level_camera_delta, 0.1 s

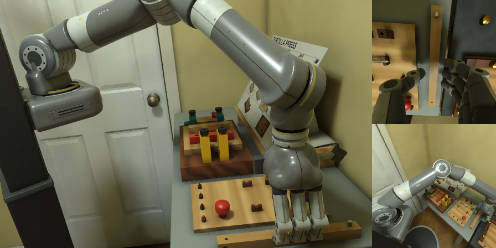R 159 408 461, 0 100 0, 3 0 -100, 40, tips 0 -33 175, 30 30 177, 0 30 177, -30 30 177. Base. Camera 461, -4 36 93, 99 11 0

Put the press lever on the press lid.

R500500500500500500504t500499501i500503501m500503501r500503501 B500500500
